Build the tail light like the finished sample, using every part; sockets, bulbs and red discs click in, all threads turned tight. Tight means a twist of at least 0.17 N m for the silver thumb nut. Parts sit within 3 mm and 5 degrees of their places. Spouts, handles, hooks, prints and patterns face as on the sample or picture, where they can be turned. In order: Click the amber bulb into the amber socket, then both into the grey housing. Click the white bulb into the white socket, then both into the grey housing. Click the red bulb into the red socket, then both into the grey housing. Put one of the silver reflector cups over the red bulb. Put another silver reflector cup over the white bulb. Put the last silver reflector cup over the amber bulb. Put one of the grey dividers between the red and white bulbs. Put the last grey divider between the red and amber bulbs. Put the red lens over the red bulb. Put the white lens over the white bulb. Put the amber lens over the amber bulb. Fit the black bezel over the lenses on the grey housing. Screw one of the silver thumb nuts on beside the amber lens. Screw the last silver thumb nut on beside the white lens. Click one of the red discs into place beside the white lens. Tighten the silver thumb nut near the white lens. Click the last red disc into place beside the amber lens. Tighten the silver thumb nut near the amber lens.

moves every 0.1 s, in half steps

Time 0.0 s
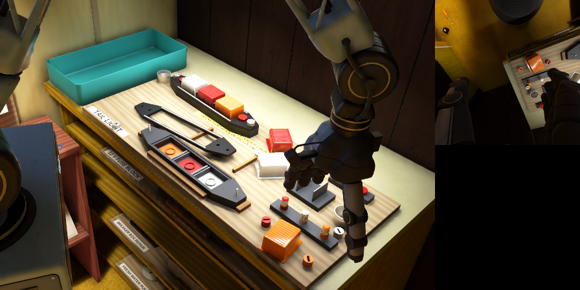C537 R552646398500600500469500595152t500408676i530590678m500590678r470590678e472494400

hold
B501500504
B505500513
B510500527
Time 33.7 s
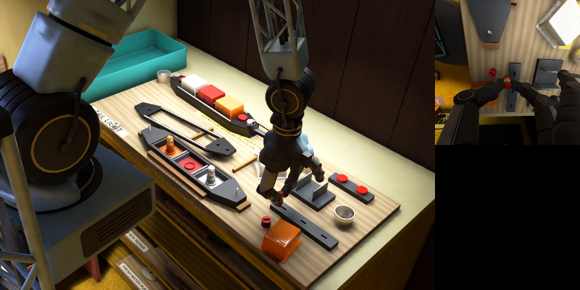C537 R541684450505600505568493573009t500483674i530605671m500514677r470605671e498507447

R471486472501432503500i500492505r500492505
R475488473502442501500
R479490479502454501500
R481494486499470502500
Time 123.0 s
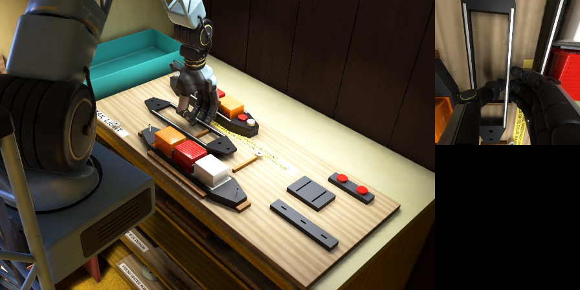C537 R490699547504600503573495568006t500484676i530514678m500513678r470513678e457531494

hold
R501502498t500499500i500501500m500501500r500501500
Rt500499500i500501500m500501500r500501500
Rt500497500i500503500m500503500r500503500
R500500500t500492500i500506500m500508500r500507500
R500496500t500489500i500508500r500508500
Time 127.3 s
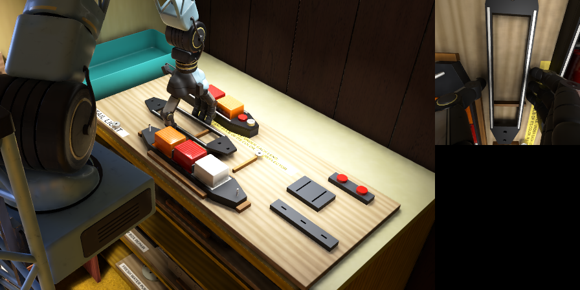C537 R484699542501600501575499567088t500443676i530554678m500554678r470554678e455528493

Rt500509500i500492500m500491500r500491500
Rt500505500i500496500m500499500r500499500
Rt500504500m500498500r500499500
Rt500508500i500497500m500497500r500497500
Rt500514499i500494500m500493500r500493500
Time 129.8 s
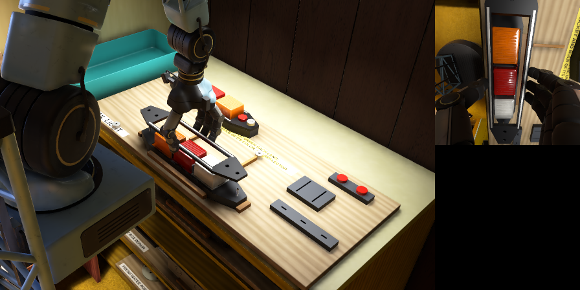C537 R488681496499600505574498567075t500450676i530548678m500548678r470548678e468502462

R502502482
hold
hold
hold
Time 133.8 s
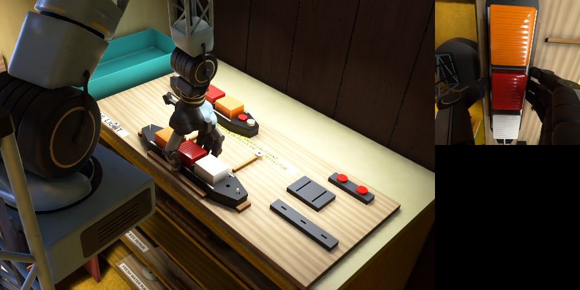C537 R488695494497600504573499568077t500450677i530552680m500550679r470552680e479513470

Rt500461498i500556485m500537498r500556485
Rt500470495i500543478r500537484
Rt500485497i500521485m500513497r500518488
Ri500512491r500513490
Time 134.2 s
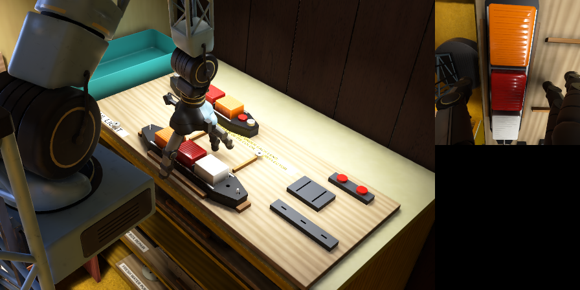C537 R488695494497600504573499568152t500411677i530619662m500589679r470615665e479513470

Rt500496499i500506495r500510492
R500496500t500500499m500498500
R500478500t500504499m500494500
R500458500t500507499m500491500
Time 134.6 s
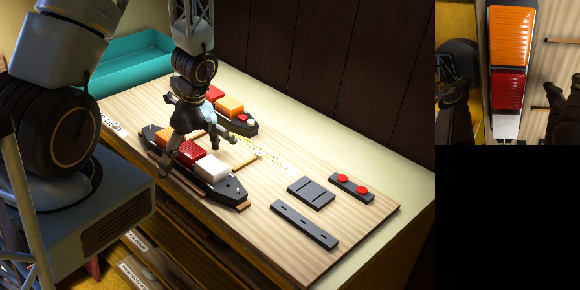C537 R489694494497600504573499568152t500411677i530624657m500587679r470625657e478512469

R498436499t500509499m500490499
R502430501500498500500t500510499m500490499
R515444505500486500500t500509500m500490500
R529466509500472500500t500507500m500490500
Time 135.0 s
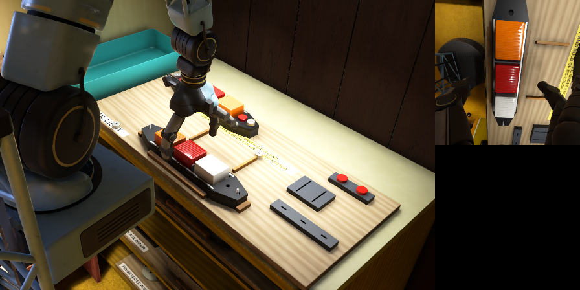C537 R489681494497600504571499571129t500422676i530624657m500574678r470625657e471502461

R544486514498460499500t500506500m500490500
R548496515498454499500t500506500m500489500
R550500516501450498500t500507499m500489500
R550500514501448498500t500508499m500489500
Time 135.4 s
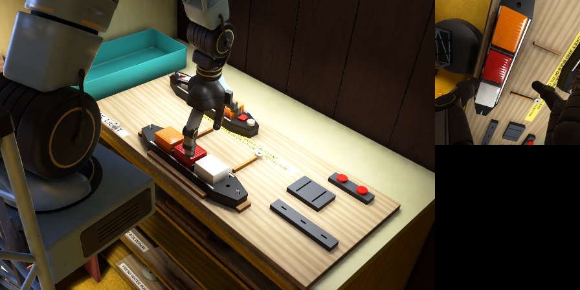C537 R499679498497600503545499589109t500429676i530624657m500561678r470625657e476503459

R548498513501448498500t500508499m500489500
R544500514501448498500t500508500m500488500
R544502514501448498500t500509500m500488500
R544504514501450498500t500509500m500488500
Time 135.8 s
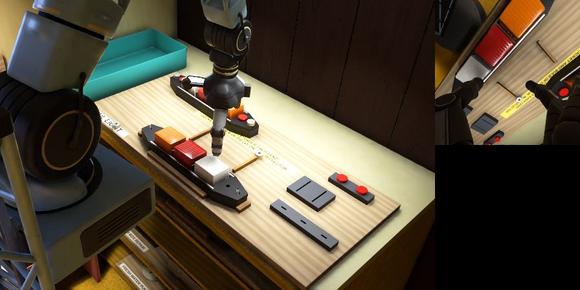C537 R508679501497600502508498600086t500438676i530624657m500547678r470625657e485505457

R544506514501450498500t500510500m500488500
R542510513501448498500t500509500m500488500e534518500
R542512513501448498500t500509500m500488500e535520501
R542514513501448498500t500510500m500495500e539522496
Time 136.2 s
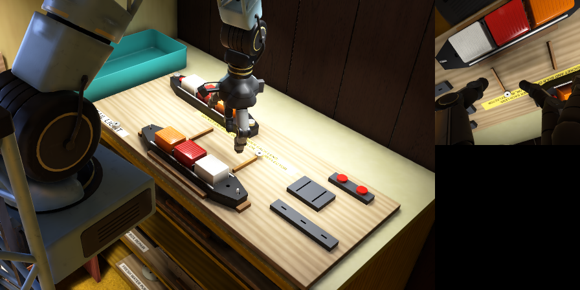C537 R516681503497600501475498597064t500448676i530624657m500535678r470625657e492509456

R543518511501450498500t500511500m500496500
R543520511501450498500t500512500m500498500
R540522513501450498500t500512500
R542522513503454499500t500508500
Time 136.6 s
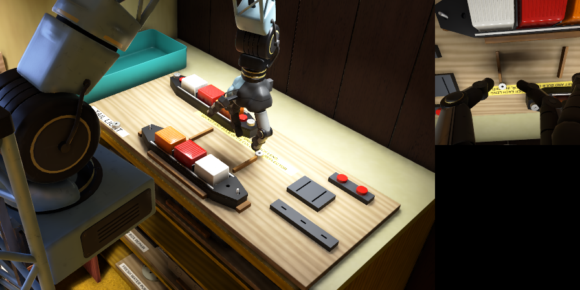C537 R526685506498600501438498578045t500461676i530624657m500529678r470625657e502515455

R538522512503460499500t500503499i500499502m500493498r500498502
R532518510503466499500t500501500i500501500m500499500r500500501
R527516509500472500500t500504500
R523514505500478500500t500503500i500499501m500497500
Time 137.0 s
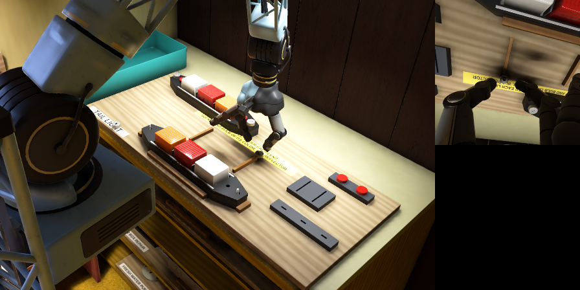C537 R533689509498600501420498559038t500465676i530625656m500527678r470624658e510520454

R517510505500486500500t500509498i500496504m500488496r500497503
R510506503501492498500t500502500i500501499m500502500r500502498
R504502501r500502498
hold
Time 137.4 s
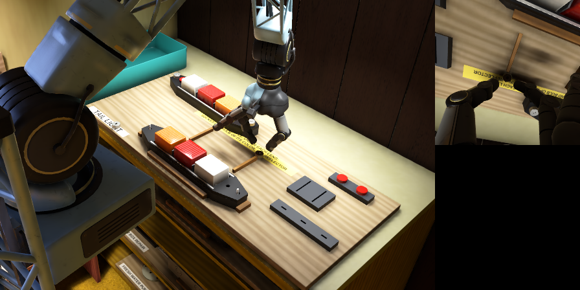C537 R535691509499600501415498553032t500470675i530624658m500525677r470624658e512522454

Ri500501499
hold
R499500502
R499508502
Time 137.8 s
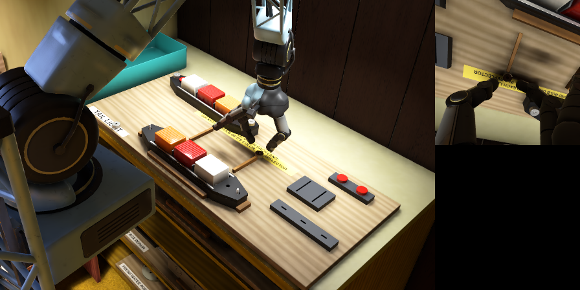C537 R535691509499600501415498553036t500469676i530625657m500528678r470625657e512522454

R499516504
R499526504
R499530502
R500528500
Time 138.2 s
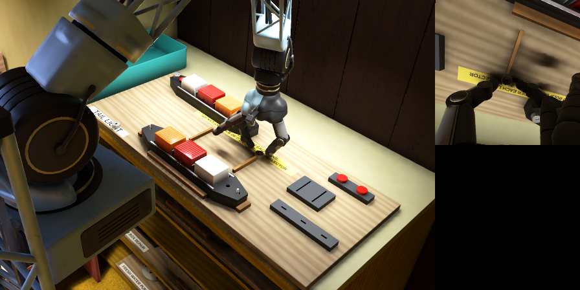C537 R535696510499600501416498554036t500469676i530625657m500528678r470625657e513526456

R500522500t500501500m500499500
R500516500t500505500m500495500
R500510500t500508500m500492500
Rt500511500m500490500
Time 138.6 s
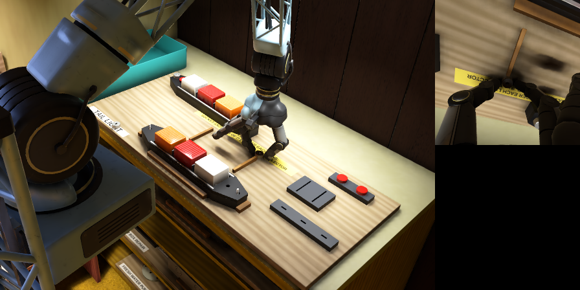C537 R536699510499600501415499553026t500473676i530625657m500523678r470625657e514528458

Rt500501500m500499500
Rt500504499i500497503m500495498r500497503
Rt500506498i500493506m500490497r500493506
Rt500507498i500493506m500489497r500493506
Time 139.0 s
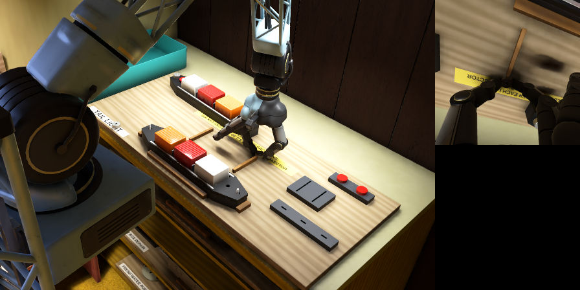C537 R536699510499600501415499553020t500476675i530620661m500519677r470620661e514528458

Rt500508498i500492506r500492506
Ri500492506r500492506
Ri500492506r500492506
R498498499i500492505m500491497r500492505
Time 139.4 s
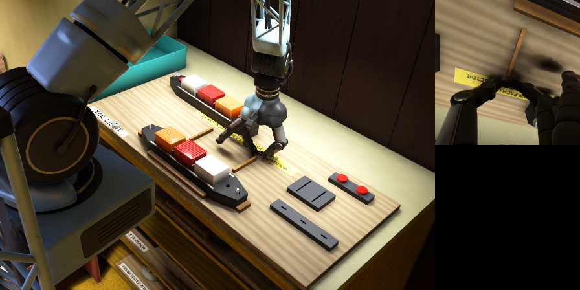C537 R535699510499600501415499553019t500476675i530611668m500519677r470611668e514528458

R498484499i500492505r500492505
R494466500499496502500t500506498i500493504m500492497r500493504
R478448503500480500500t500504499i500493504m500496499r500494504
R453442510500462500500t500503499i500497501m500497499r500497501
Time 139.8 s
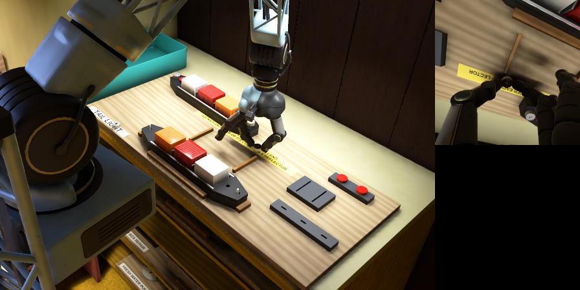C537 R532691510499600501411499545020t500477676i530602673m500520678r470603673e512524455

R427440517500442500500m500496499r500501499
R409446521500428500500t500504499m500494498r500502499
R403458521500422500500t500505499i500499500m500493498r500499500
R402472523499420502500t500506498i500496502m500491497r500496502
